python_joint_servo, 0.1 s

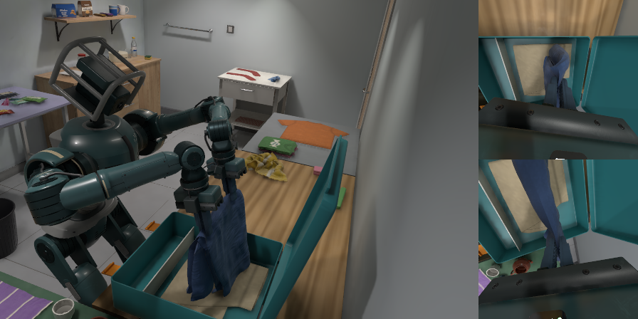R joints 119 41 -98 92 -79 91 -39, 518 -196 1078, 26 1 -97, 97 0 26, 7. L joints 116 9 -94 76 -79 90 144, 515 -9 1075, 25 0 -97, 95 -21 25, 7. Torso joints 327. Base. Camera 805 -858 1646, -28 85 -45, 93 35 9
right.servo_j([2.070, 0.715, -1.705, 1.610, -1.385, 1.581, -0.684])
right.gripper.move(0.007)
left.servo_j([2.022, 0.158, -1.644, 1.322, -1.374, 1.575, 2.517])
left.gripper.move(0.007)
torso.move(0.327)
base.move(0.000, 0.000, 0.000)

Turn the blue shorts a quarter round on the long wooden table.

right.servo_j([2.126, 0.683, -1.665, 1.533, -1.345, 1.661, -0.718])
right.gripper.move(0.004)
left.servo_j([2.081, 0.129, -1.608, 1.228, -1.337, 1.648, 2.463])
left.gripper.move(0.006)
